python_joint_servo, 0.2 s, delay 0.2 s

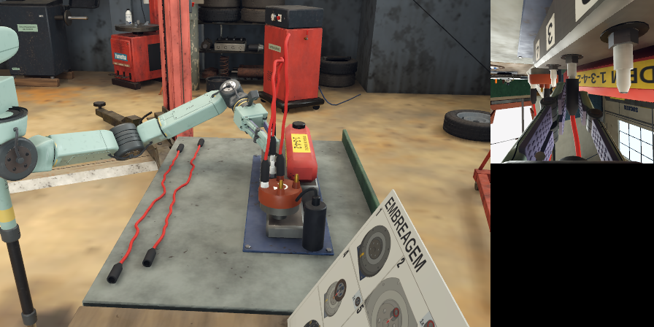R joints -59 76 51 61 -120 -81 -119, 872 182 139, 48 -81 -33, 87 50 2, 17. Torso joints 610. Base. Camera 869 -1044 573, -5 92 -38, 100 6 1
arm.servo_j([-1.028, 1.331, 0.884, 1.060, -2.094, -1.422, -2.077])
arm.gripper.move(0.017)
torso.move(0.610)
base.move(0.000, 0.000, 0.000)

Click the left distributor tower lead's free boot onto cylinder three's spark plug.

arm.servo_j([-1.017, 1.330, 0.917, 1.040, -2.057, -1.446, -2.072])
arm.gripper.move(0.000)
torso.move(0.608)
